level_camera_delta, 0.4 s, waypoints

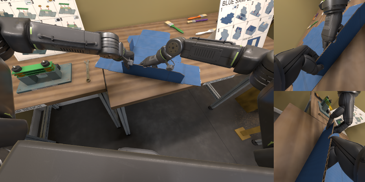R 61 453 402, 0 100 1, -97 -1 24, 81, tips 12 -4 104, 18 85 105, 4 95 105, -11 86 102, -23 84 88. L -37 408 407, 0 100 0, -46 0 -89, 2, tips 12 -32 103, 15 -49 104, 3 -45 102, -10 -45 102, -23 -47 92. Base. Head 6 57. Camera 466, 0 84 54, 100 0 0

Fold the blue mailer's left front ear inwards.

R501508499499501500499t502501500i499501500m500497500l500501499 L501502501500501500503t501502500i500498500m500498500r500498500l500498500 B500501500
